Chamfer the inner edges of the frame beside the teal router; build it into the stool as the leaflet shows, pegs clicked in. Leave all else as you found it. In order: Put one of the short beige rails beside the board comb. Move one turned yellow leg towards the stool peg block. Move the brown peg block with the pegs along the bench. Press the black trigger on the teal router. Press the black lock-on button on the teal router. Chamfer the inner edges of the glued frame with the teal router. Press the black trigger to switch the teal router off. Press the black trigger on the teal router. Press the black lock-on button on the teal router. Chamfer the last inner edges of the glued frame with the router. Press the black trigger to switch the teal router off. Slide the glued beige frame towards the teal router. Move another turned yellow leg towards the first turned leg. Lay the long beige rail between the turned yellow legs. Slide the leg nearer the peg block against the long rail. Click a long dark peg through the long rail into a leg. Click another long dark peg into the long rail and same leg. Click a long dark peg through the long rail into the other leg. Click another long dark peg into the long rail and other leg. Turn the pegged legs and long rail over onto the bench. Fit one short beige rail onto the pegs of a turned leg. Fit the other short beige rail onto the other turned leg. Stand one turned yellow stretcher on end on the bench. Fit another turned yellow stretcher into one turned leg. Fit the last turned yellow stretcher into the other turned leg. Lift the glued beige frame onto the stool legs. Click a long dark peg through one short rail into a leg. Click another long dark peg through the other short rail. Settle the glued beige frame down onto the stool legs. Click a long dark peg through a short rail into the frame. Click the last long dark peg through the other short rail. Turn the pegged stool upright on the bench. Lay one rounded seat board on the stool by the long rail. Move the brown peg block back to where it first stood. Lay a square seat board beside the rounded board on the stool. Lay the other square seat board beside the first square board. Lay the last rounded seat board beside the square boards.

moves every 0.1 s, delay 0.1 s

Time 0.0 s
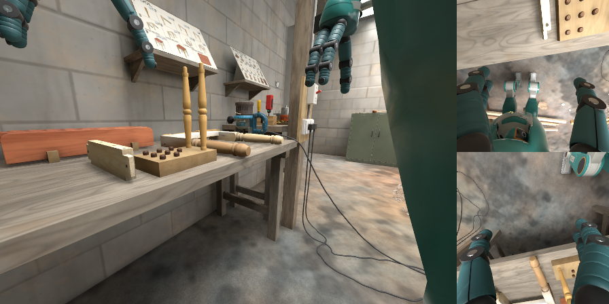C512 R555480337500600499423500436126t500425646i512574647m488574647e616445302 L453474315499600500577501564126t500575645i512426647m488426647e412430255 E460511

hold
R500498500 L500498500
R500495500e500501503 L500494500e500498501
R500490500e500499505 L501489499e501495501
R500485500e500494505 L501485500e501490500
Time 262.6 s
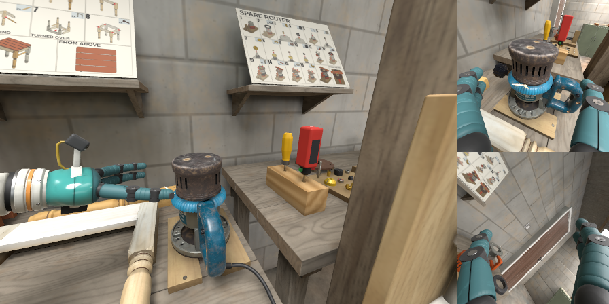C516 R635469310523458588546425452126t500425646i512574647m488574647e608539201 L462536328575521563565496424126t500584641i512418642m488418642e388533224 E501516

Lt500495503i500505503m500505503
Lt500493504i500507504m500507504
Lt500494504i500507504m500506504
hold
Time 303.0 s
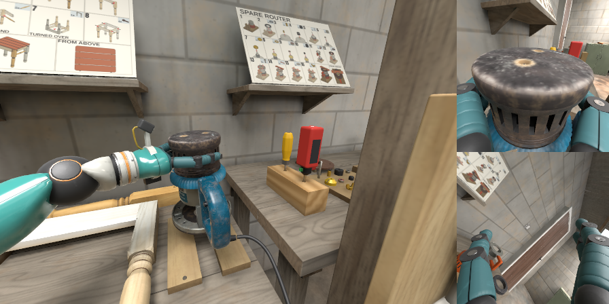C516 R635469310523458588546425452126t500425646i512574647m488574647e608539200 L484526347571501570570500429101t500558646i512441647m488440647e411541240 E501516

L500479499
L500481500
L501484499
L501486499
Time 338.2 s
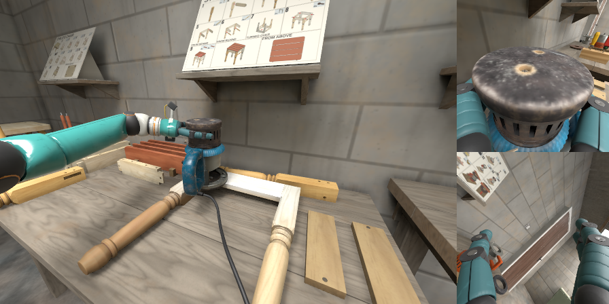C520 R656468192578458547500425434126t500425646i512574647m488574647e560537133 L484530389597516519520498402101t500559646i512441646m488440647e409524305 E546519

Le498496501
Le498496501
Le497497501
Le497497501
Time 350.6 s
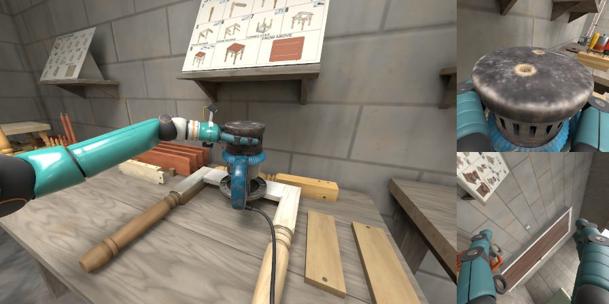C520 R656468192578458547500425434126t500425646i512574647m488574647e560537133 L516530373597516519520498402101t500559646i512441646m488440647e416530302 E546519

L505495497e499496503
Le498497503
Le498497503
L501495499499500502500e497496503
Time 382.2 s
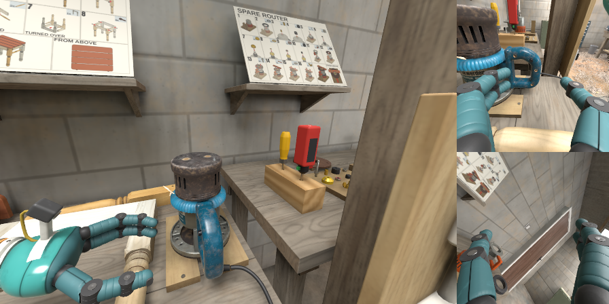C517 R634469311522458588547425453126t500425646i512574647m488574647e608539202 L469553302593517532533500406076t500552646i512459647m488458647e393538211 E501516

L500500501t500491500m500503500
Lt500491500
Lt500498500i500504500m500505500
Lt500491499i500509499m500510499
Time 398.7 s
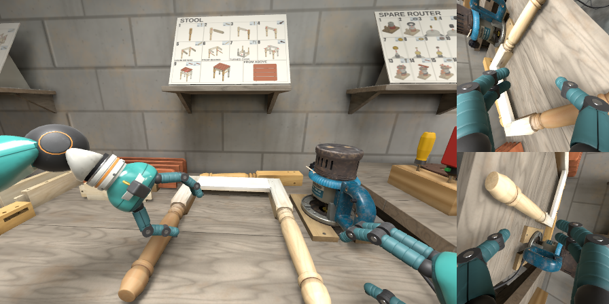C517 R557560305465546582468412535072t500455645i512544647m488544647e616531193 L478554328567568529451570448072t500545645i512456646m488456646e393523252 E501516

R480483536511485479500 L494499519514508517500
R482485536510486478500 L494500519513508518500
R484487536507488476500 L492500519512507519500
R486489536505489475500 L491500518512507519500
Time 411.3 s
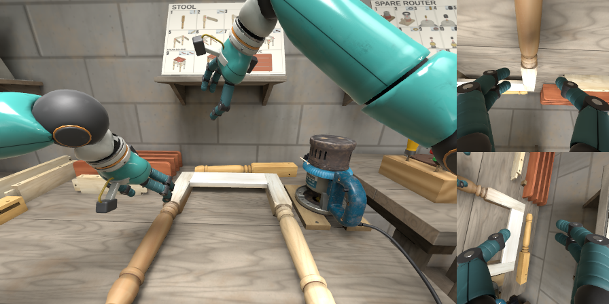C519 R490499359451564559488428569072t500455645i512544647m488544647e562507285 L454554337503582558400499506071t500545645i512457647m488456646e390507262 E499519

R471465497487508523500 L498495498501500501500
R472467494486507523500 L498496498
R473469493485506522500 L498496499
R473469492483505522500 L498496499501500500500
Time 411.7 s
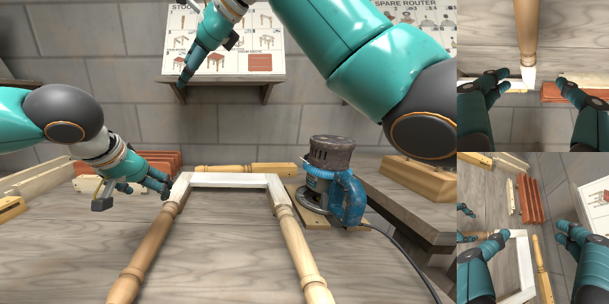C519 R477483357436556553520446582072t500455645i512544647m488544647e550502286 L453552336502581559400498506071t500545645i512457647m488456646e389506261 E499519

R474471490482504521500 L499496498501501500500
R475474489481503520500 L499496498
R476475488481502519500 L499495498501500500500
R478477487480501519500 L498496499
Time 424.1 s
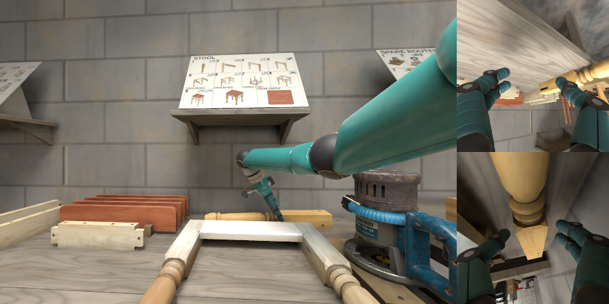C500 R548556409549586516501481598072t500455645i512544647m488544647e556501335 L398544288467577555412495452071t500545645i512457647m488456646e380511192 E466500

R500512500
R500509500
R500505500
hold
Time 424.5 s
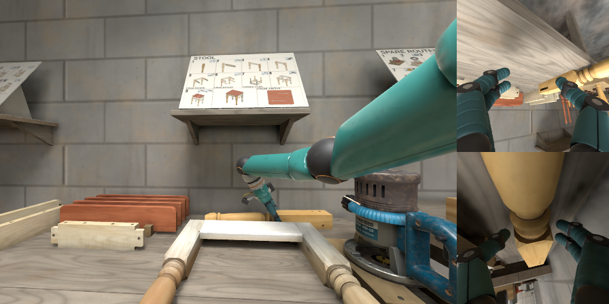C500 R548561409549586516501481598072t500455645i512544647m488544647e554503334 L398544288467577555412495452071t500545645i512457647m488456646e380511192 E466500

hold
hold
Rt500505500i500495500m500495500
hold
Rt500505500i500495500m500495500
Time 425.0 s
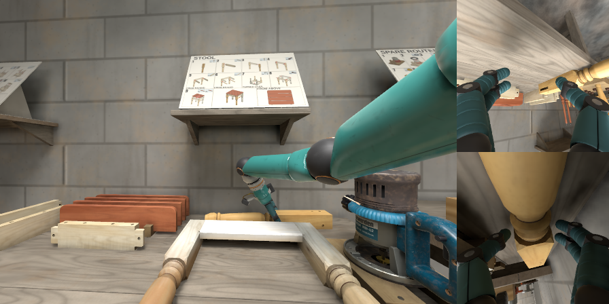C500 R548562409549586516501481598068t500457645i512542647m488542647e554503334 L398544288467577555412495452071t500545645i512457647m488456646e380511192 E466500

Rt500505500i500495500m500495500
Rt500505500i500495500m500495500
Rt500505500i500495500m500495500
Rt500505500i500495500m500495500
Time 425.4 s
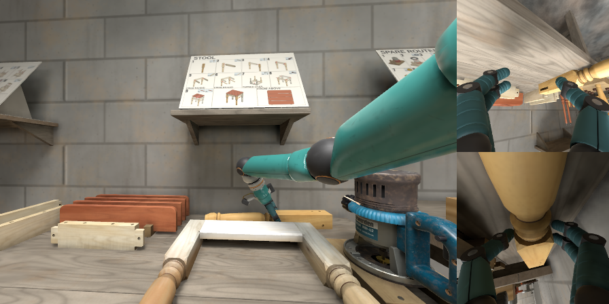C500 R548562409549586516501481598056t500463645i512536647m488536647e554503334 L398544288467577555412495452071t500545645i512457647m488456646e380511192 E466500

Rt500505500i500495500m500495500
Rt500499500i500495500m500495500
Rt500499500i500495500m500501500
Rt500502500i500499500m500499500
Rt500515497i500492498m500491498
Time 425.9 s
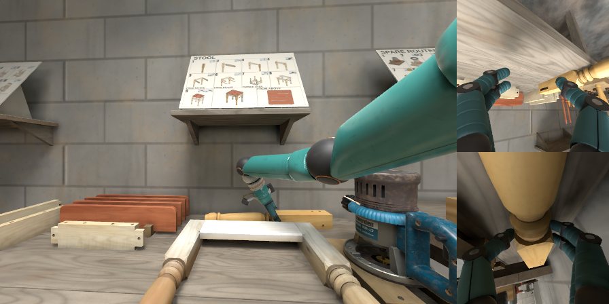C500 R548562409549586516501481598051t500464646i512531647m488534647e554503334 L398544288467577555412495452071t500545645i512457647m488456646e380511192 E466500

Rt500526492i500483495m500481495
Rt500533488i500476492m500475493
hold
Ri500475493m500475493
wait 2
R500491500
R500483500
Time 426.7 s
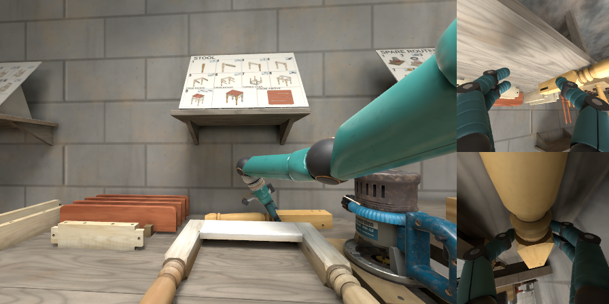C500 R548562409549586516501481598047t500467645i512530647m488532646e554503334 L398544288467577555412495452071t500545645i512457647m488456646e380511192 E466500

R500474500
R499468499
R499465500
R500468500
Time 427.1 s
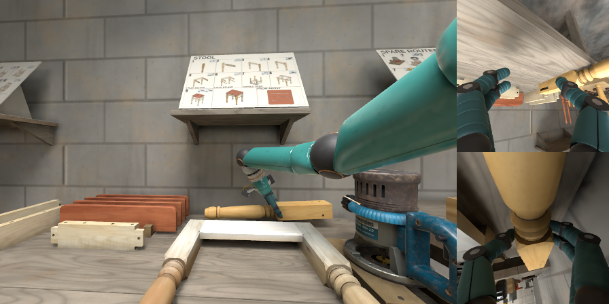C500 R548552409549586516501481598047t500467645i512530647m488532646e557500335 L398544288467577555412495452071t500545645i512457647m488456646e380511192 E466500

R500473500
R500480499
R500489499
hold
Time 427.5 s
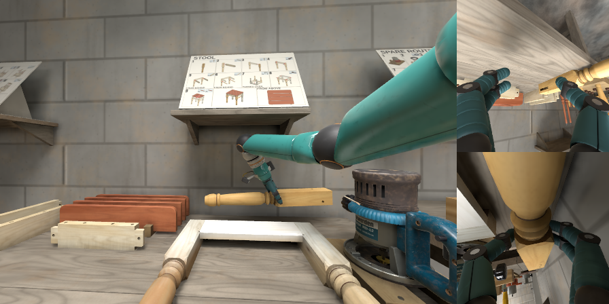C500 R548540409549586516501481598047t500467645i512530647m488532646e559495336 L398544288467577555412495452071t500545645i512457647m488456646e380511192 E466500

R499499500
hold
R497499499
R485499497500497501500 L499499500
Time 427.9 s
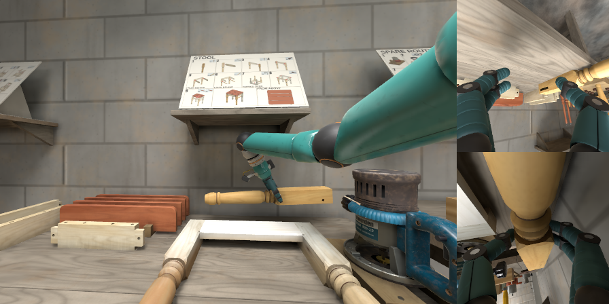C500 R548540409549586516501481598047t500467645i512530647m488532646e559495336 L398544288467577554412495452071t500545645i512457647m488456646e380511192 E466500

R471498495500493501500e493500501 L498499500
R457498492500489501500e488501501 L497499501
R449499489500487502500 L497499501501500500500
R445499486500485502500 L497498501
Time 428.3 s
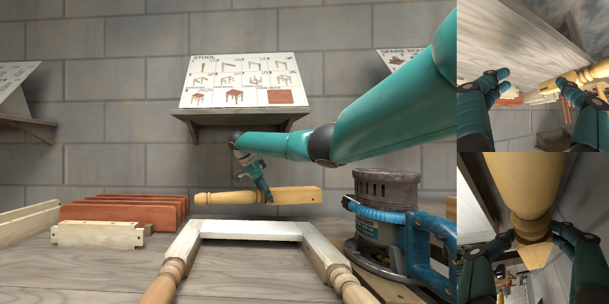C500 R536539407546586521492481598047t500467645i512530647m488532646e555495337 L397543288467577554412495452071t500545645i512457647m488456646e380510192 E466500

R447498484500485502500 L497499501501499501500
R447497481500485502500 L497499501
R448497479500485502500 L497499501501500501500
R448496477500485501500 L496498500
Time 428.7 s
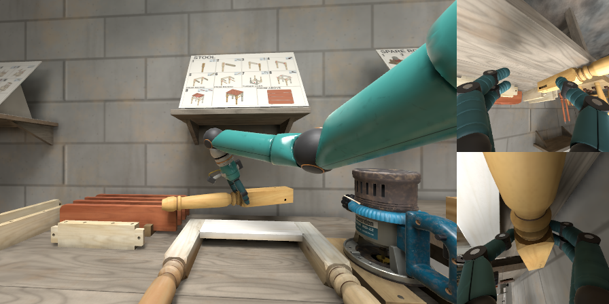C500 R512539400538587531470480593047t500467645i512530647m488532646e547498336 L396543289465576555413495452071t500545645i512457647m488456646e380510192 E466500

R451496475500485501500 L497499500501500500500
R451496471499484501500e481501496 L497499501501500500500
R454496469499484501500e481501496 L497499501501500501500
R455495468500484501500e482503495 L497499500501500501500
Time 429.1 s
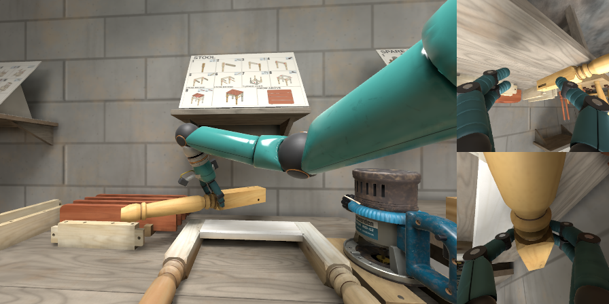C500 R489538389528588538449480584047t500467645i512530647m488532646e538500334 L394542289465575556413495452071t500545645i512457647m488456646e380509191 E466500

R457497465500484500500e481504495 L497499500501500500500
R459496462500483499500e481503494 L497498501501500501500
R461496459500483499500e481503493 L497498501501500501500
R464496458501483499500e484496496 L497498500501501501500
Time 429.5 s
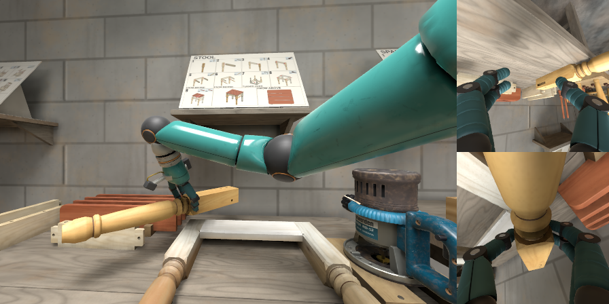C500 R469537374518588545429480568047t500467645i512530647m488532646e530502332 L393542290464574557413495452071t500545645i512457647m488456646e380509191 E466500

R466498456501482499500e486484501 L497499499501501501500
R470499454500481498500e487474504 L497498499501501501500
R475500452500480496500e485470503 L497498499501501501500
R479502450501479495500e483469501 L499499498501501501500
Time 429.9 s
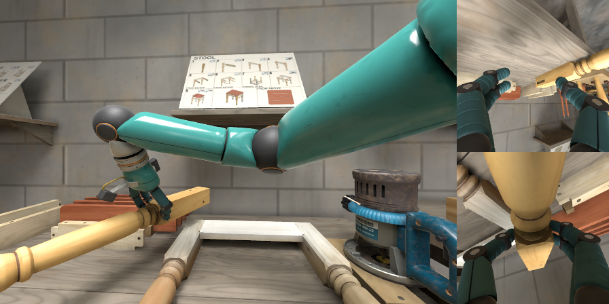C500 R454536354507586550413481545047t500467645i512530647m488532646e523496331 L392541290464572559412494453071t500545645i512457647m488456646e379508189 E466500

R484505448501478493500e481477497 L500500498500501501500
R493509448502477491500e482483495 L501501497500501501500
R498510449502478490500e481483494 L502501497500501501500
R497506450501486495500e477480491
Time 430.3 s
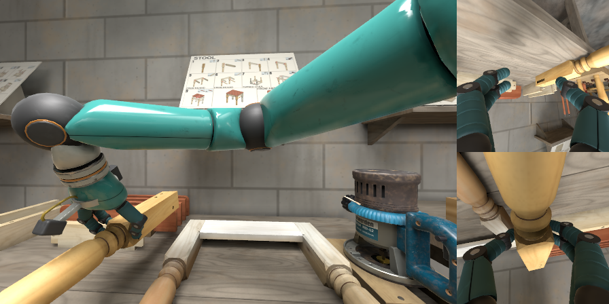C500 R446539331498584553401490512047t500467645i512530647m488532646e515486330 L391541289464571560411493454071t500545645i512457647m488456646e379508188 E466500

R494501450499495502500e474481487
R493499448497501506500e473482484 L500499499
R495499448496504507500e473482482
R499499455496504507500i500475491e479488485 L500500500
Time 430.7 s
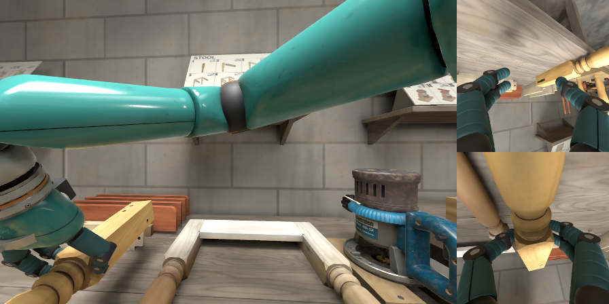C500 R444541308492584553400490500047t500467645i512530647m488532646e504478325 L392541288463571560411493455071t500545645i512457647m488456646e379508187 E466500

R502500467496504505500
R502500483
R500499495
hold
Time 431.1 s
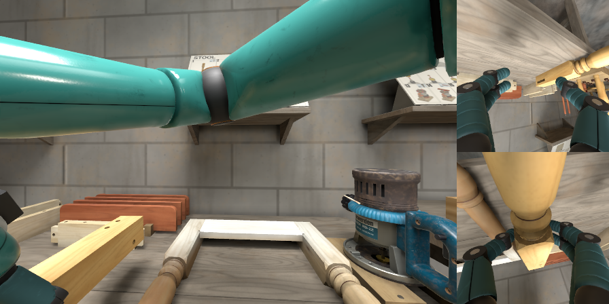C500 R444541293489586549402484506046t500467645i512530647m488532646e497475320 L392541288464571560411493455071t500545645i512457647m488456646e379508187 E466500

hold
R500498499
hold
hold
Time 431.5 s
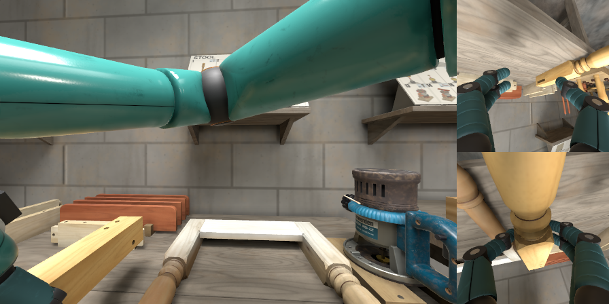C500 R444541293489586549402484506046t500467645i512530647m488532646e497476320 L392541288464571560411493455071t500545645i512457647m488456646e379508187 E466500

R500498499 L500500499
hold
hold
L500500500
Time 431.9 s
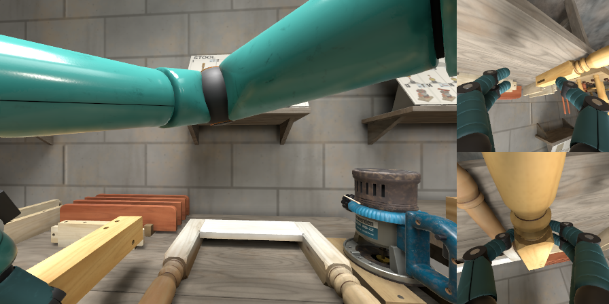C500 R444541293489586549402484506046t500467645i512530647m488532646e497476320 L392541288464571560411493455071t500545645i512457647m488456646e379508187 E466500

hold
E508503
E530510
E562520
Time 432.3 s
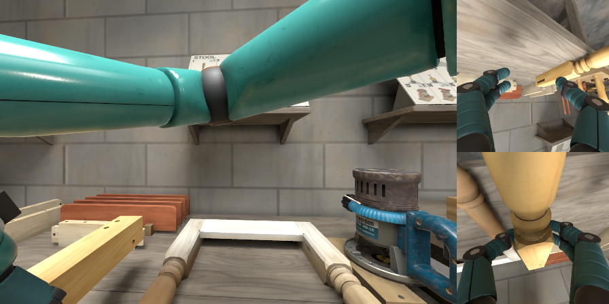C500 R445541293489586549402484507046t500467645i512530647m488532646e498475320 L392541289464571560411493455071t500545645i512457647m488456646e379507188 E466500

E594531
E619539
E631543
E629542
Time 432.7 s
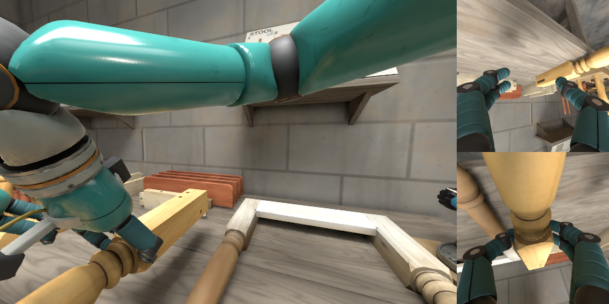C507 R471538308507586550410484540046t500467645i512530647m488532646e530473315 L420538322487571569401493488071t500545645i512457647m488456646e373505232 E486507

E612537
E583527
hold
hold
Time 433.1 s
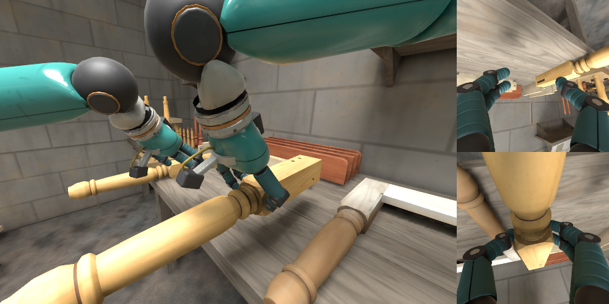C516 R515534312530586540441484579046t500467645i512530647m488532646e570469290 L478534350522571567408493538071t500545645i512457647m488456646e393501294 E515516

hold
hold
hold
hold
hold
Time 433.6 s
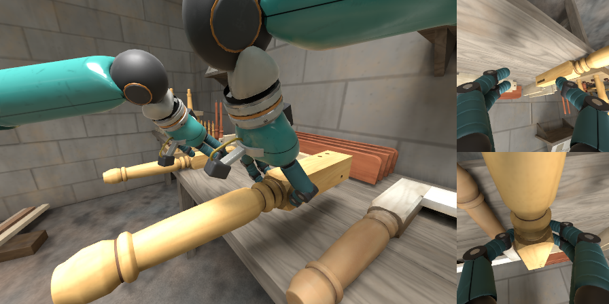C518 R521533311533586538447484583046t500467645i512530647m488532646e575468284 L487533351527571565411493545071t500545645i512457647m488456646e398500302 E519517

R500505499
R499512499500500501500
R498518499
R498521498501500501500
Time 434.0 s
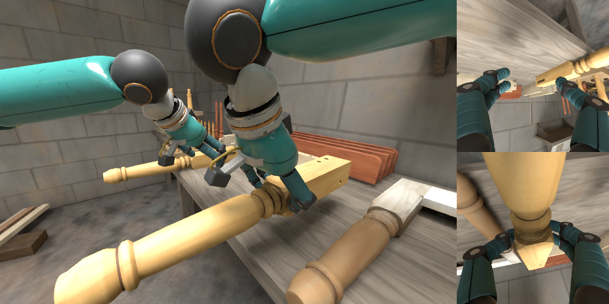C518 R521537311533587538447483583046t500467645i512530647m488532646e575470284 L487533351527571565411493545071t500545645i512457647m488456646e398500302 E519517

R499521498
R499519499
R498518499
R498516499
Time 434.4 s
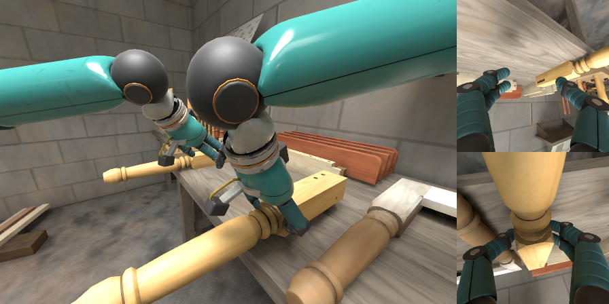C518 R521547311532586539448482583046t500467645i512530647m488532646e574476284 L487533351527571565411493545071t500545645i512457647m488456646e398500302 E519517

R499513499501499501500e498505499
R500509499
R500506499500500500500
R500504500
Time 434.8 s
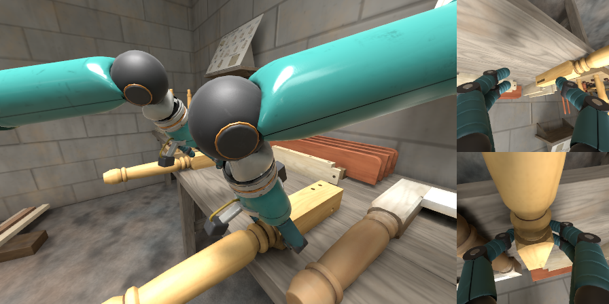C518 R520553311532586540447481583046t500467645i512530647m488532646e573480284 L487534351527571565411493545071t500545645i512457647m488456646e398500302 E519517

R499501500
hold
hold
R500502500t500516496i500487497m500487498
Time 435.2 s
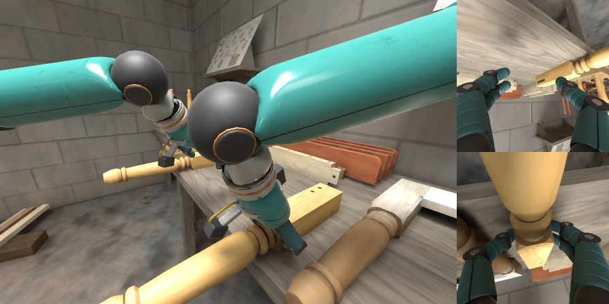C518 R520554311532586539447482583046t500467645i512530646m488532646e573480284 L487534351527571565411493545071t500545645i512457647m488456646e398500302 E519517

Rt500499500i500499500m500499500
Rt500499500i500501500m500501500
Rt500498500i500503500m500503500
Rt500497500i500504500m500504500
R500500500t500493500i500510500m500508500
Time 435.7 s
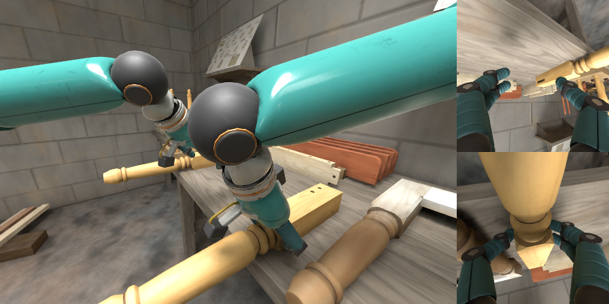C518 R520554311532586539447482583051t500465645i512532647m488534646e573481283 L487534351527571565411493545071t500545645i512457647m488456646e398500302 E519517

Rt500489500i500511500m500509500
Rt500493500
hold
hold
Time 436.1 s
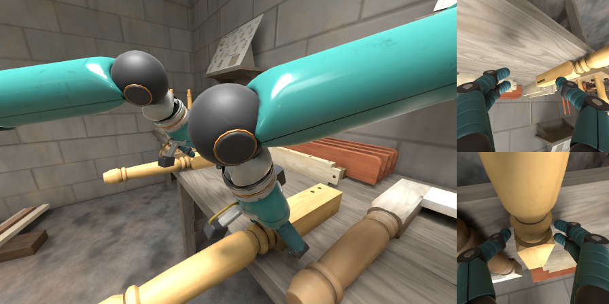C518 R520554311532586539447482583070t500456645i512542647m488542647e573481283 L487534351527571565411493545071t500545645i512457647m488456646e398500302 E519517

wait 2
R500499500
hold
R500498500
R500495500
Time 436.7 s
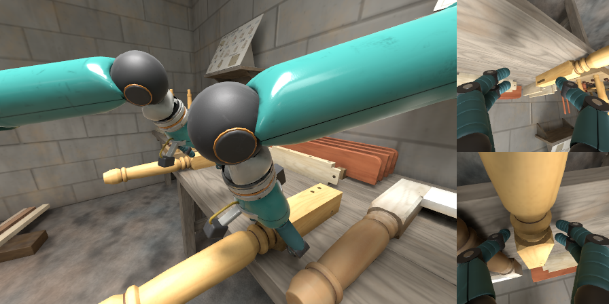C518 R520554311532586539447482583071t500455645i512543647m488543646e573481283 L487534351527571565411493545071t500545645i512457647m488456646e398500302 E519517

R500489500
R500483500
R499477498
R497472496
